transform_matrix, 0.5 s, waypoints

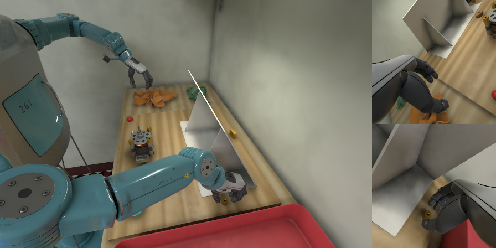R 663 -271 44, 0 0 -100, 100 0 0, 32, tips 15 23 124, 24 70 125, 6 70 126. L 429 311 167, 0 0 -100, -92 39 0, 53, tips 15 -13 124, 24 -80 125, 6 -81 125. Base. Camera 482 -544 547, 16 79 -60, 98 -20 1
right matrix: -0.003 1.000 -0.001 0.663 1.000 0.003 -0.001 -0.271 -0.001 -0.001 -1.000 0.044; gripper: 0.032; thumb: 0.015 0.023 0.124; index: 0.024 0.070 0.125; middle: 0.006 0.070 0.126
left matrix: -0.389 -0.921 0.000 0.429 -0.921 0.389 -0.004 0.311 0.003 -0.002 -1.000 0.167; gripper: 0.053; thumb: 0.015 -0.013 0.124; index: 0.024 -0.080 0.125; middle: 0.006 -0.081 0.125
base: 0.000 0.000 0.000

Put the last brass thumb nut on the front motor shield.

right matrix: -0.004 1.000 0.001 0.663 1.000 0.004 -0.003 -0.270 -0.003 0.001 -1.000 0.031; gripper: 0.024; thumb: 0.015 0.028 0.124; index: 0.024 0.066 0.125; middle: 0.006 0.065 0.126
left matrix: -0.389 -0.921 0.000 0.430 -0.921 0.389 -0.004 0.311 0.003 -0.002 -1.000 0.167; index: 0.024 -0.081 0.125; middle: 0.006 -0.080 0.125
